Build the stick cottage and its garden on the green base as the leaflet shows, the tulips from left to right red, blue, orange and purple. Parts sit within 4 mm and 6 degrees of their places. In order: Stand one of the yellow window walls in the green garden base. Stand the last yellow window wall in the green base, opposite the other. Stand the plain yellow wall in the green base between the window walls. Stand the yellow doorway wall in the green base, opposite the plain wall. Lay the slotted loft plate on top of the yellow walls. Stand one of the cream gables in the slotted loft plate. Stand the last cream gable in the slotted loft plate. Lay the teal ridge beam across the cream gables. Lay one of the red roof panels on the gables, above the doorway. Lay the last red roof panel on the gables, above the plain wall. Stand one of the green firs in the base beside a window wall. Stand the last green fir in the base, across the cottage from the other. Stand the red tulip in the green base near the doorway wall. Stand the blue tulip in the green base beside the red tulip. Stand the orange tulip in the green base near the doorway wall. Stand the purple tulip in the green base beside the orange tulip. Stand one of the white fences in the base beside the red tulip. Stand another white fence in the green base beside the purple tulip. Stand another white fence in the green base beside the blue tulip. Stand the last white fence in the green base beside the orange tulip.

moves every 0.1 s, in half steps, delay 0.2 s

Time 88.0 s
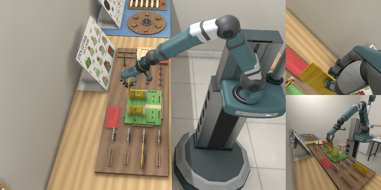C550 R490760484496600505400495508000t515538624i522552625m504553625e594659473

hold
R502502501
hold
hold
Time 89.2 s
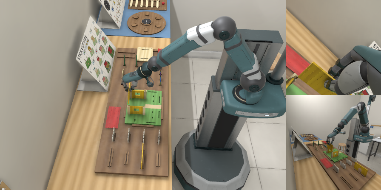C550 R490768484490599505401490509000t515538623i522552625m504553625e590661473

R500506500
R500512500
R500516500
R499514502
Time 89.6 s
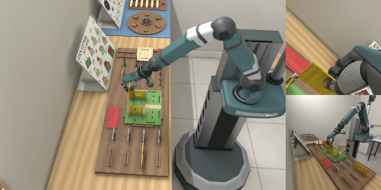C550 R490769484490599505401490509000t515538623i522552625m504553625e590662473

R500510500
R499506497
R499508497
R500510500
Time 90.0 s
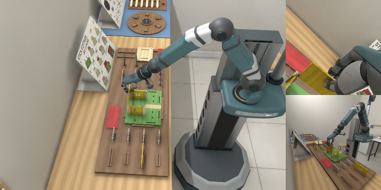C550 R490772485490599505401490509000t515538623i522552625m504553625e588663474

R500508500
hold
hold
Rt501510496i499493497m501496498
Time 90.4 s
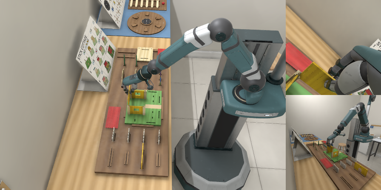C550 R490773484490599505401490509000t515538623i522552625m504553625e588664474

R500500500
R501506503
R501512503
R501516503
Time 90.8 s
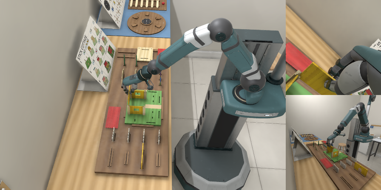C550 R490773484490599505401490509000t515538623i522552625m504553625e587664474

R501520503
R501532503
R502542501
R500546500
